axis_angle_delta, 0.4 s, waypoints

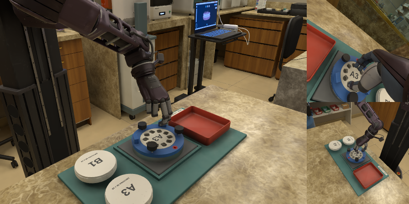R 493 -148 94, -1 2 -100, 82 -57 -1, 34, tips 12 16 104, 20 63 105, 5 63 105, -8 34 55, -18 33 50. Base. Camera 699 -678 427, -34 82 -45, 92 39 0

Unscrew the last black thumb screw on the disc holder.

position: -2.8 -0.5 -0.3; rotation: -0.02 0.01 -1.00 32.2; gripper: 3.4; thumb: 0.0 0.0 0.0; index: 0.0 0.0 0.0; middle: 0.0 -0.1 0.1; little: 0.0 0.0 0.0
base: 0.0 0.0 0.0
